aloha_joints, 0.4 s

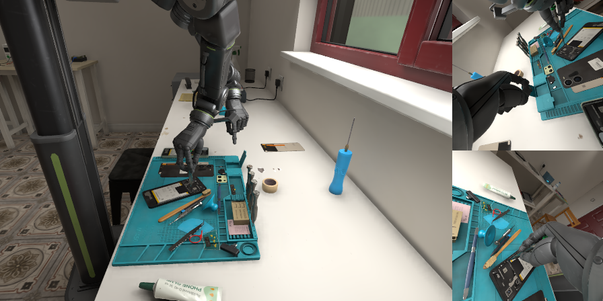R joints 61 37 -129 92 -102 74 28, 259 -292 838, -5 -5 -100, -78 -63 7, 0, tips 12 33 104, 20 44 105, 4 47 104, -9 36 47, -18 35 43. L joints 58 -2 -120 53 113 -18 -44, 421 -119 842, -6 0 -100, -13 99 1, 0, tips 28 -65 79, 24 -89 104, 5 -33 54, -8 -32 49, -18 -31 46. Torso joints 924. Base. Camera 189 -866 1180, 24 86 -45, 96 -26 2
[1.020, -0.039, -2.096, 0.928, 1.975, -0.318, -0.774, 0.00, 0.028, -0.065, 0.079, 0.024, -0.089, 0.104, 0.005, -0.033, 0.054, -0.008, -0.032, 0.049, -0.018, -0.031, 0.046, 1.071, 0.652, -2.260, 1.600, -1.778, 1.292, 0.482, 0.00, 0.012, 0.033, 0.104, 0.020, 0.044, 0.105, 0.004, 0.047, 0.104, -0.009, 0.036, 0.047, -0.018, 0.035, 0.043, 0.924, 0.000, 0.000, 0.000]

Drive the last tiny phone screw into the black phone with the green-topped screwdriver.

[1.019, -0.040, -2.095, 0.926, 1.976, -0.319, -0.775, 0.00, 0.028, -0.065, 0.079, 0.024, -0.092, 0.102, 0.005, -0.033, 0.054, -0.008, -0.032, 0.049, -0.018, -0.031, 0.046, 1.063, 0.646, -2.259, 1.586, -1.777, 1.288, 0.476, 0.00, 0.012, 0.039, 0.102, 0.019, 0.042, 0.104, 0.005, 0.042, 0.102, -0.009, 0.036, 0.047, -0.018, 0.035, 0.043, 0.924, 0.000, 0.000, 0.000]
